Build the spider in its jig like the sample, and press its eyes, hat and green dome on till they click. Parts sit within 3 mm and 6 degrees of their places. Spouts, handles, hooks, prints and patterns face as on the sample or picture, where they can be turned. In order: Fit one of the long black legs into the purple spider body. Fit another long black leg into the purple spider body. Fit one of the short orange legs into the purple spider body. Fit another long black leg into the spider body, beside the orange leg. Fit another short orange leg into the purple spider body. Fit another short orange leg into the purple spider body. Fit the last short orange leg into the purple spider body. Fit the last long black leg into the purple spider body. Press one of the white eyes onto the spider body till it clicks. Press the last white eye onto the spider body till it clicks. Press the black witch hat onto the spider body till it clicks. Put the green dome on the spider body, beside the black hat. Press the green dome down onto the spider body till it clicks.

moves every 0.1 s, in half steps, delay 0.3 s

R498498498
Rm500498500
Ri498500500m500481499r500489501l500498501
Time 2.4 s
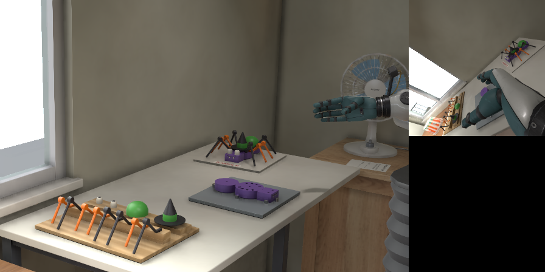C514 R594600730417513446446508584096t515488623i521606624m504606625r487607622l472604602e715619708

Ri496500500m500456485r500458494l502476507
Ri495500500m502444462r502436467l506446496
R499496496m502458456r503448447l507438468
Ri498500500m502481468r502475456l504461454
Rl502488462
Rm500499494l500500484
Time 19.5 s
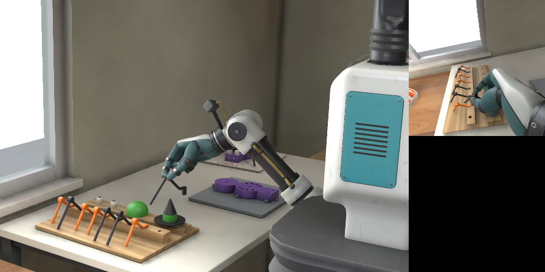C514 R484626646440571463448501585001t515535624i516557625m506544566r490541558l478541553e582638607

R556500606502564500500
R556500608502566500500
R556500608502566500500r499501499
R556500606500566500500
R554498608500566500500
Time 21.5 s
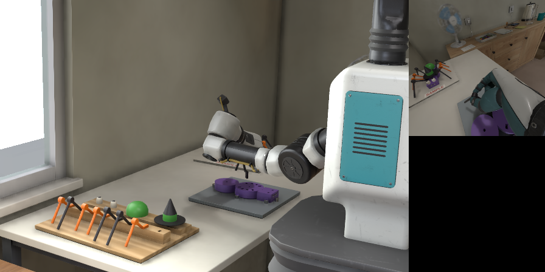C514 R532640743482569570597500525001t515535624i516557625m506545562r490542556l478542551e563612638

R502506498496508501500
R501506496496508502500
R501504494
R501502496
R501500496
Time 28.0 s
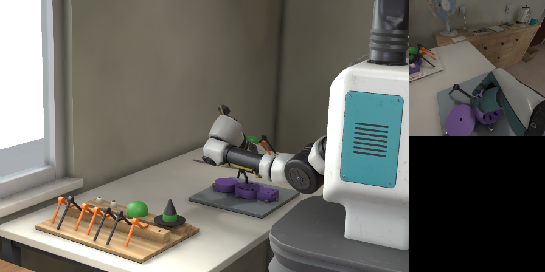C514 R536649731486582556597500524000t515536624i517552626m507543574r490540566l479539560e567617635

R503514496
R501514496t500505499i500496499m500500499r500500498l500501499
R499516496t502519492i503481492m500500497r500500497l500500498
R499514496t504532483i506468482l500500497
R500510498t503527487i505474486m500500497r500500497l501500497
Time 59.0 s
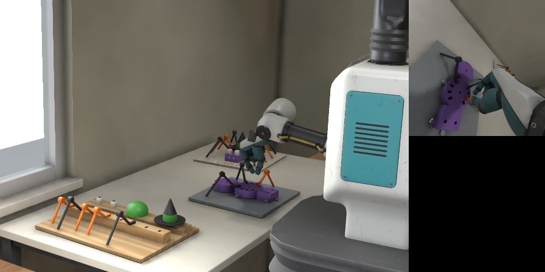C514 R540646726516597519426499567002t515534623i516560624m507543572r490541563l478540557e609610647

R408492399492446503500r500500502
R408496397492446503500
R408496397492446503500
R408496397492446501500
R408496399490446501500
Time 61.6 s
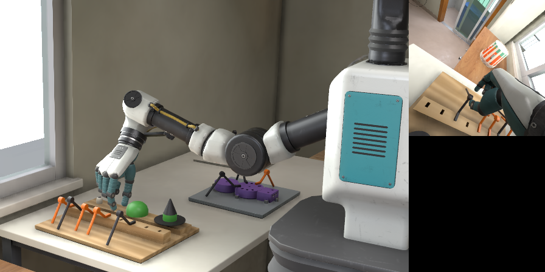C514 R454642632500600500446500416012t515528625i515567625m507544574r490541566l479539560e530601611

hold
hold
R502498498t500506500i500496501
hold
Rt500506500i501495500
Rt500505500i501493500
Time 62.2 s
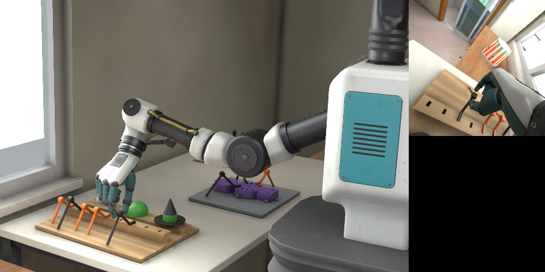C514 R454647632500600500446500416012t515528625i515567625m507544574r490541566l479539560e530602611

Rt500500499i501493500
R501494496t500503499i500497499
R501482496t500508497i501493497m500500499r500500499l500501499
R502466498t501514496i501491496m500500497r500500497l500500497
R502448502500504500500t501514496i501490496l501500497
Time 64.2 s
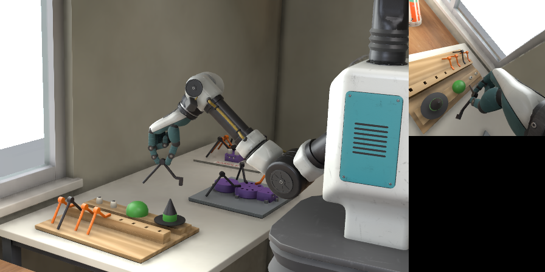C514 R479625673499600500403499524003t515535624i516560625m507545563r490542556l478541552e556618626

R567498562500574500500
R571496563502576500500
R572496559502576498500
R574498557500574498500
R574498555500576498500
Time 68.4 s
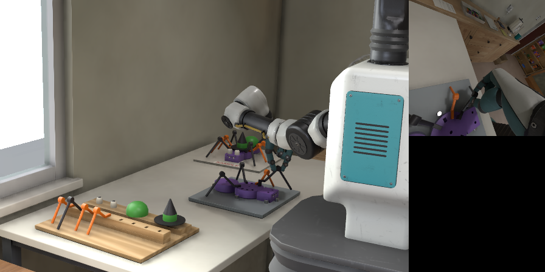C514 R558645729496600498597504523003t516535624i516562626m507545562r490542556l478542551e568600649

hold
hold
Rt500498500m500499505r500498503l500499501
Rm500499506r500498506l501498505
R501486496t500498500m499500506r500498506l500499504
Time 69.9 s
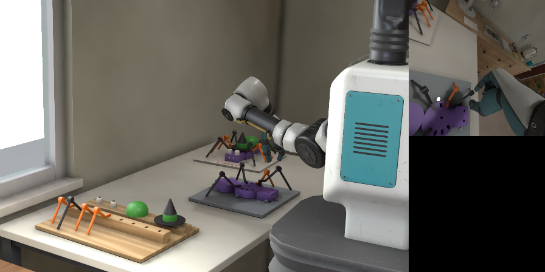C514 R555637728502600492580503560012t515528624i516566625m506544572r490540565l479539558e573605648

R483496492497442492500
R483496492499442492500
R483496492499444492500
R485496492499444492500
R485498492501446492500
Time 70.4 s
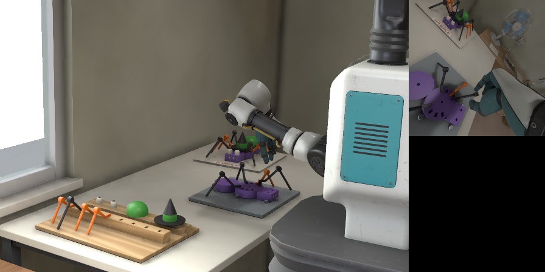C514 R550637727514599492539502592012t515528624i516566625m507544574r490540566l478539559e581611646

R485504492501448492500
R487516492501450494500
R489526493501458496500
R493534495502476498500
R498528496502490498500
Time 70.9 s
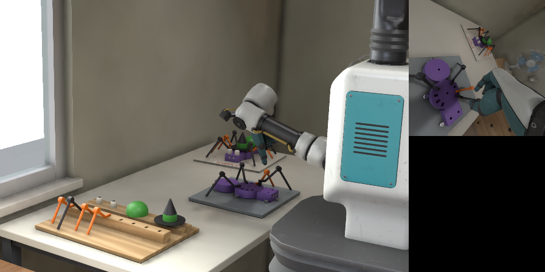C514 R546638726524597502492500600012t515528624i516566625m506544574r490540566l478539559e590614645

hold
R500500498
hold
hold
R502502498500500502500t500503500i500497500
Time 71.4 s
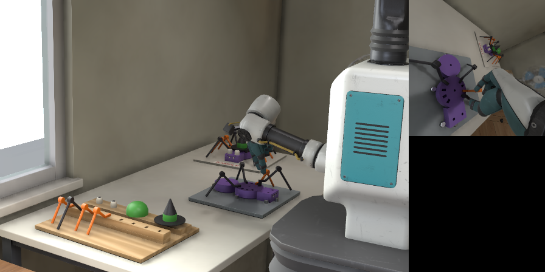C514 R545645726526596506476500597012t515528624i516566625m506544574r490540566l478539559e595616643

R502506498
R502508498t500503500
R499508496t500503500i500497500
R499508496i500497500
R499508496t500503500i500497500
R502508498t500503500i500497500
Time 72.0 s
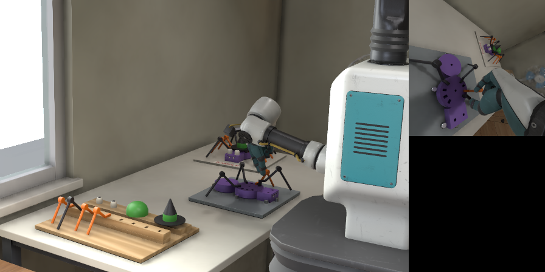C514 R545646726525597506476500597008t515531624i516564625m506544574r490540566l478539559e596616643

R502508498i500497500
R500508498t499498500i500497500
R500508498i500496500
R500508498
R500510498i500496500
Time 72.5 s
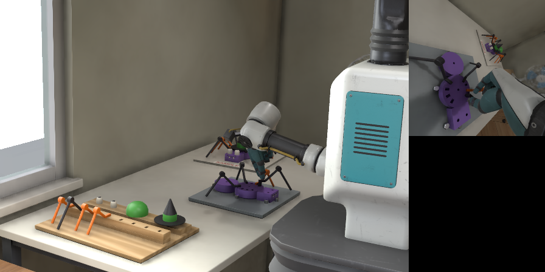C514 R546650726525597506476500597002t516535624i516559625m506544574r490540566l478539559e595617642

R499512496i500496500
R499512496i500496500
R502512498t500501500
R502512498t501511497i502490496m500499498r500500499l501500499
Rt503525491i505477488m500500497r500500497l501500498
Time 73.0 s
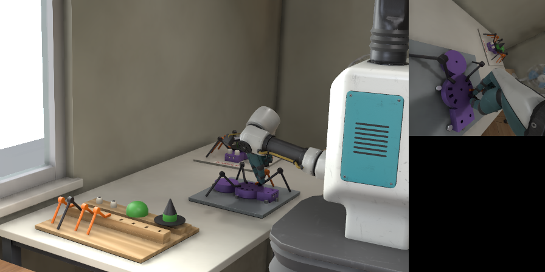C514 R545653726525597506476500597002t515532624i516554626m506544574r490540566l478539559e595618641

R499504496t505537481i508466477l501500497
Rt505536481i508466476m500500497r500500497
Rt505536481i508466477m500500497r500500497l500500498
Rm500500497l500500498
Rm500500497r500500497l500500498
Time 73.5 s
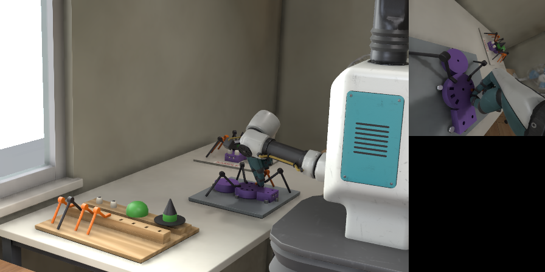C514 R545655726525597507476499597000t515536623i517551624m507544572r490540563l479540557e594619640

Rm500500497l501501498
R501492494t502519493i504481491m500500499r500500499l500500499
R499476494t500499500i500499500m500500502r500500501l500500501
R489452489498498502500t500498500i500502500m500500502
R471428478499494506500t500496500i500503500
R446426459498488512500t500494500i499508499m500500502r500500502l500500502
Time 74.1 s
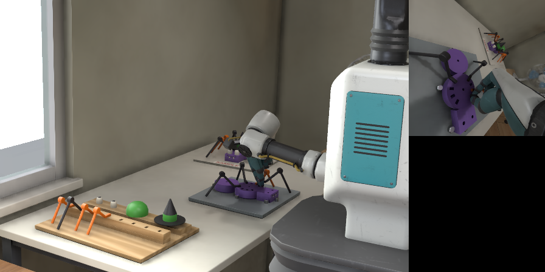C514 R545655726525597507476499597000t515537623i517551625m507544567r490540560l479540554e594619640

R422442444494484517500i499510500l501499502
R405464434490482519500t500498501m500500502r500500502l501499503
R396480429491480521500m500500502r500500502
R396490429491480521500m500500502r500500502l500500502
R396494429491480521500m500500502r500500502
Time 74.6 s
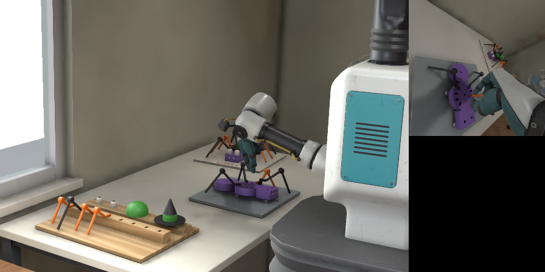C514 R535642719517598506469499595007t515530624i516559624m507544570r490540562l478540556e593618641

R396496429489480522500m500500502l500500501
R398498429489480522500r500501501l500500501
R396496429489480522500
R396496429487480522500
R398496431486478520500
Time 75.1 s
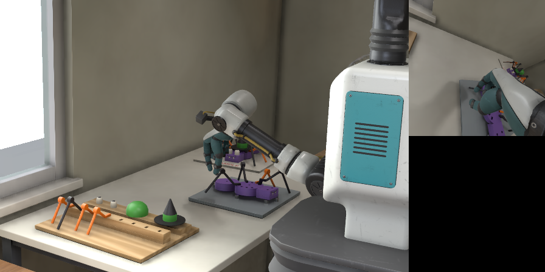C514 R508640701498600499453500588009t515530624i516564625m507544573r490540565l479539559e578623633

R396498431486478520500
R396498431486480518500
R396496429484480518500
R396496431484480518500
R396498431484480518500
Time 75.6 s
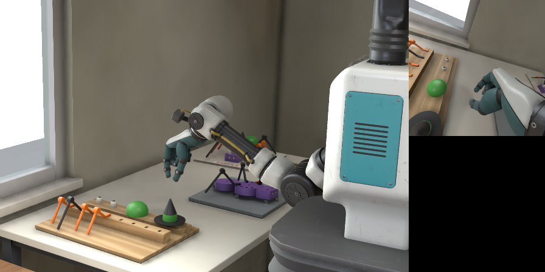C514 R480640683482597486437500578009t515530624i516564625m507544574r490541566l478539560e562623624

R394498429482480516500
R396496431482480516500
R401496434484480514500
R409498439485484512500
R429502451487488510500
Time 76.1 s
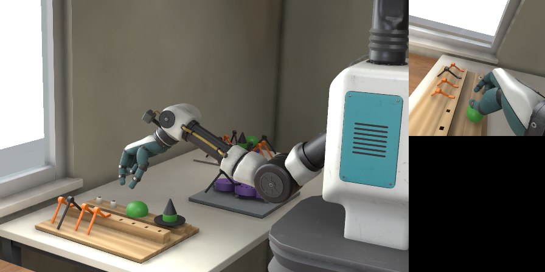C514 R453640665472590467425500566009t515530624i516564625m507544574r490541566l478539560e546617617

R455512467491492507500
R478514485495496505500
R493506493
hold
hold
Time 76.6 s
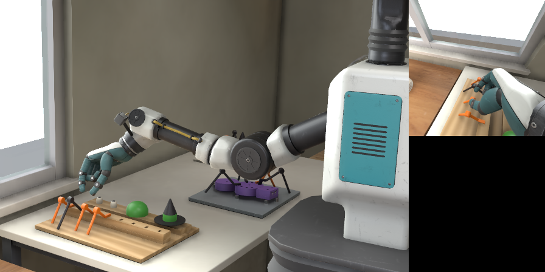C514 R432641651469582452416500555009t515530624i516564625m507544574r490541566l478539560e533603615

hold
R511484505504504498500t500493500i500507500
R522476515507510495500t500481500i500519500
R549478534515520488500t500479500i500521500
R575488549522532481500t500484500
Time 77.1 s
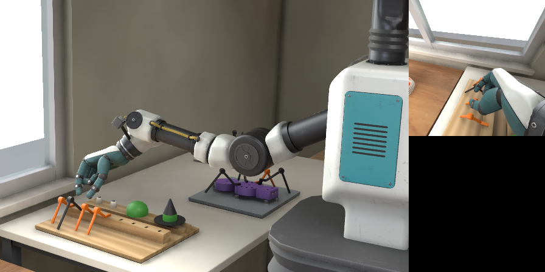C514 R431642651469582451416500554009t515530624i516564625m507544574r490541566l478539560e532602615

R595492562523540479500
R601494565519544477500
R606496569515546478500
R608498567512546480500
R611498566508548483500
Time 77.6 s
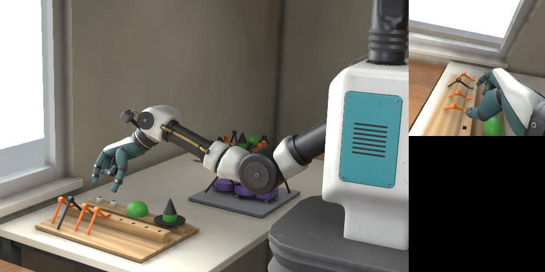C514 R444639661470590470429500571041t515508625i516585625m507544574r490541566l478539560e539613612

R611496562504546485500
R613496562503546490500
R615498560501544494500
R618498557500544498500
R618498553498544502500
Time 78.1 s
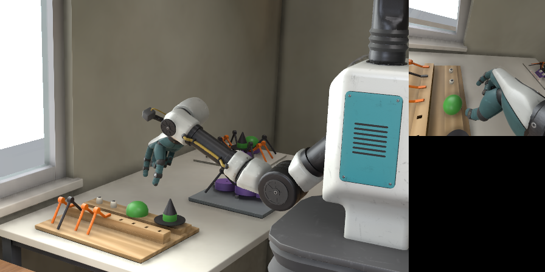C514 R472639679477597489464502593042t515507625i516586625m507544574r490541566l478539560e551622615

R620498553497544508500
R619496549500544512500
R621496547500542516500
R625498544502544518500
R626500542505542522500
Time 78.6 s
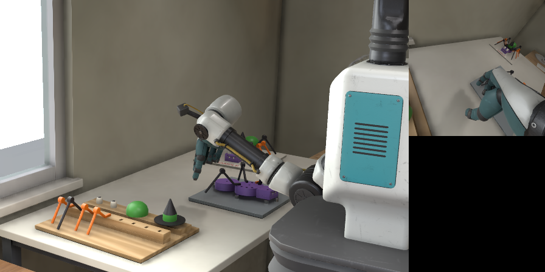C514 R499639693474597497498503600042t515507625i516586625m507544574r490541566l478539560e571627625

R624502538507542525500
R609506532507536525500
R594512524509532523500
R577526520511528521500
R569542515511524519500
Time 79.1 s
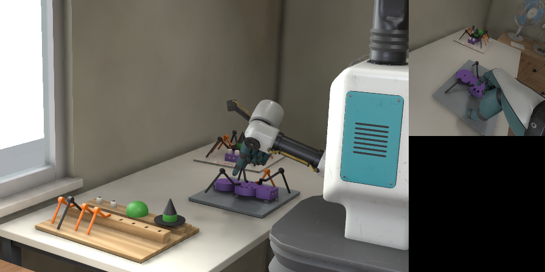C514 R533640707459590513538504592042t515507625i516586625m507544574r490541566l478539560e611619638

R548548512506516513500
R525544505503508508500
R508530501
hold
hold
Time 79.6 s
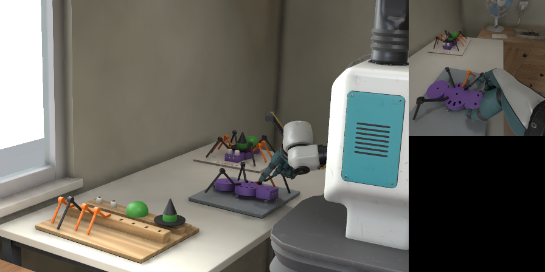C514 R552648713448580530556505582042t515507625i516586625m507544574r490541566l478539560e635598644

hold
R498498498
hold
R498504498
R498514496502502498500
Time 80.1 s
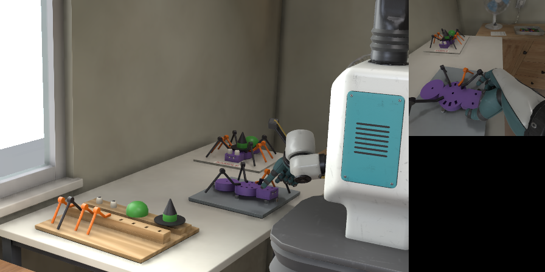C514 R553652714448579531558506582042t515507625i516586625m507544574r490541566l478539560e635603641

R498520496
R498522496
R498514498
hold
hold
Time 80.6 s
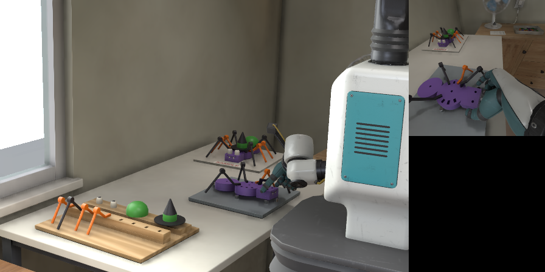C514 R553655713449580532558505581042t515507625i516586625m507544574r490541566l478539560e633609638

hold
hold
hold
R498496498
R496496499
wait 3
R500500498t500504500i500494501
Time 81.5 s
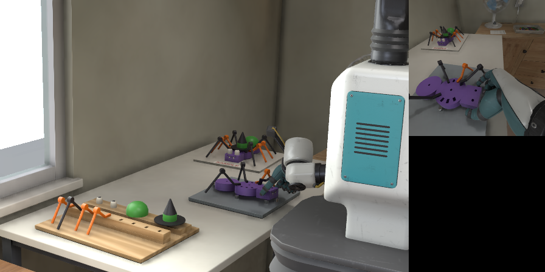C514 R552657713449580532558505581042t515507625i516586625m507544574r490541566l478539560e632612636

hold
Rt500504500
Rt500503500i500495500
Rt500503500i500495500
Rt500503500i500495500
Rt500504500i499500500
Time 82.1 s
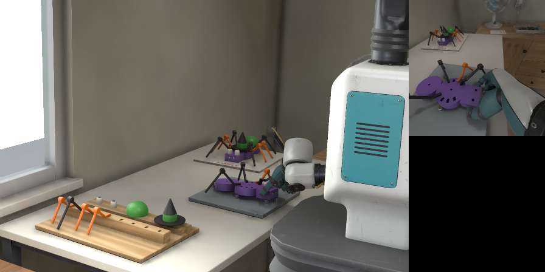C514 R552657713449580532558505581036t515511625i516580626m507544574r490541566l478539560e631612636

Rt500499500
R498496500502498498500t500503500i500494499
R499496504503496496500t500507499i501489498m500500497r500500498l500501498
R499496506505494495500t501512499i502486498r500500497l501500497
R499496504508494497500i501489498m500500497l501501497
R498500502t501513498i501488498m500500497r500500497l501501497
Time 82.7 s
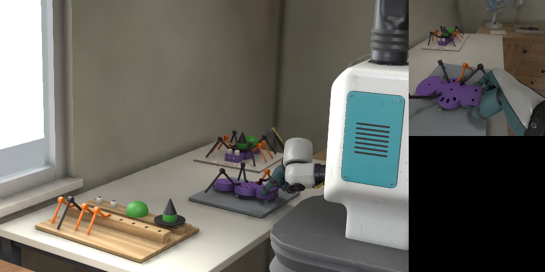C514 R552657713449580532558504581033t515513625i515578626m507544574r490541566l478539560e631612636

R500504498504500503500m500500497r500500497
R500506498m500500497l500500498
R502508498502500504500m500500497r500500497l500500498
R500508498502500504500
R502510498502500504500t498511499m500500497r500501497l500501498
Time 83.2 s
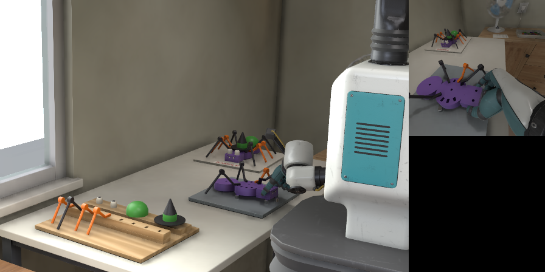C514 R552657715449579534555500583031t515514624i515576625m507544569r490541561l479540555e631613635

hold
R500506498m500500497l500501498
Rm500501498r499501498
hold
hold
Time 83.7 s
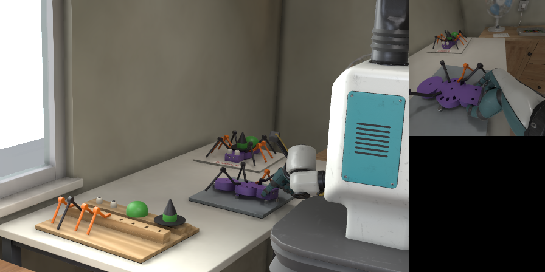C514 R553658715446576535555500584030t517515624i515577625m507544565r490541558l479541553e633613634

R500500498
R500494498
R500492500
R500492502
hold
R500496500
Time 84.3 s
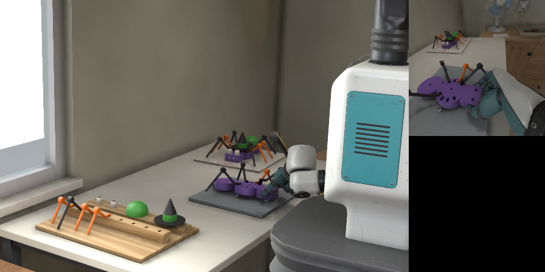C514 R553658715446576535555500584031t516514624i515576625m507545563r490542556l478542551e633613634

R500498498
R500502498
R498504498
R498506496
hold
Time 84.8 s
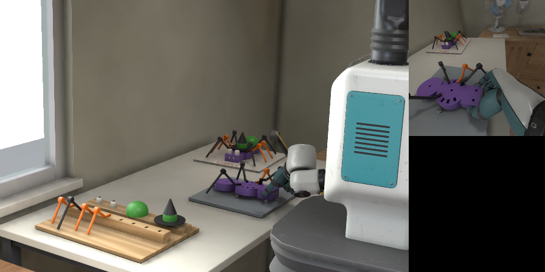C514 R553658715446577536555500583031t514514624i515576625m507545563r490542556l478542551e633612635

R498500496
hold
hold
hold
Rt501506500i501494500
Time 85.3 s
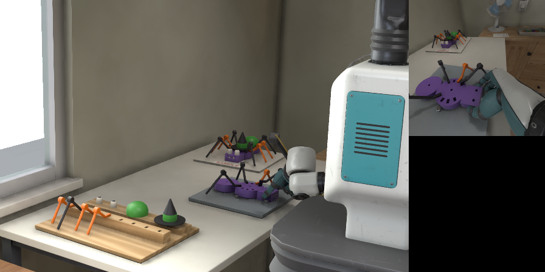C514 R553659715447577536555500583031t514514624i515576625m507545563r490542556l478542551e632614634

Rt501500500i500499500
Rt500498500i500502500
Rt500496500i500504500
Rt500493500i500509500m500499503r500499502l500499501
Rt501495500m500499507r500499506l500499504
Rt501498500i500505500m500498507r500499505l500499503
Ri500501500m500499507l501499505
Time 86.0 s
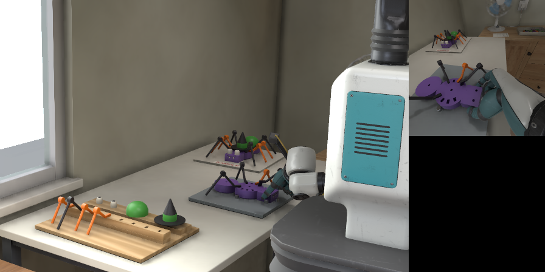C514 R553659715446577536555500583036t514511624i515580625m507545563r490542556l478542551e632614633

Rm500500505r500500502l500500503
Rr500500502
Rr500500502l500500502
Rr500500502
R502492498r500500502
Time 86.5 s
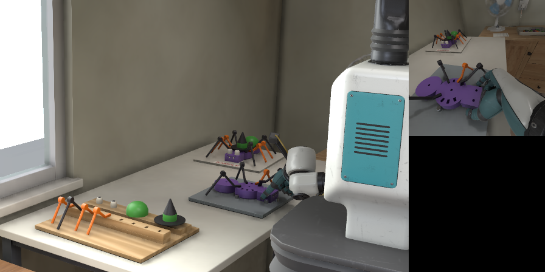C514 R553659715446577535555500583042t515508624i515586625m507543572r490541562l478540556e632614633

R503482496r500500502
R501472494497500494500l501500501
R497466490488500481500r500500501
R490464487480500472500l501499501
R486466488478500467500
R489474489482500472500
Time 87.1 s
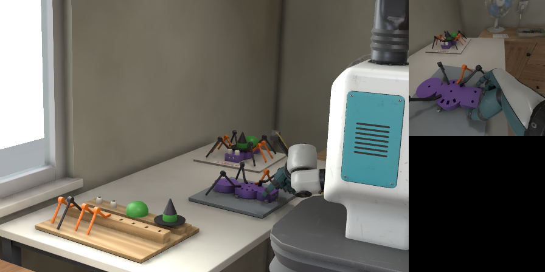C514 R553657714447577535555500583042t515508624i515586625m507544574r490541565l478540559e634611636

hold
hold
R502498498
hold
hold
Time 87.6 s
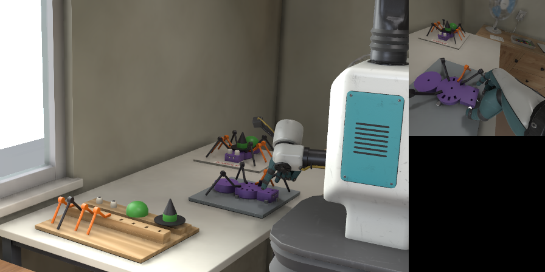C514 R552651712466591523555500583042t515508624i515586625m507544574r490540566l479539560e626612640

hold
R498480498500498498500t500511500i500488500
R498460502497496494500
R502440512493484481500t500511500i500488500
R505436524488472467500t500509500i500487500
